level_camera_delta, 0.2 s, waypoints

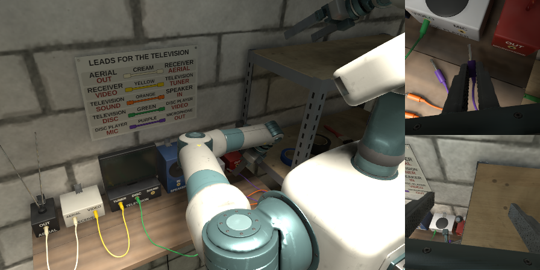R 333 197 960, -51 59 62, 83 14 54, 128. L 168 749 939, -37 89 25, 57 0 82, 13. Base. Camera 817, 2 52 85, 100 -3 0

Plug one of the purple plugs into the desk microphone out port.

R500500500 L529501513501527499487 B500500500
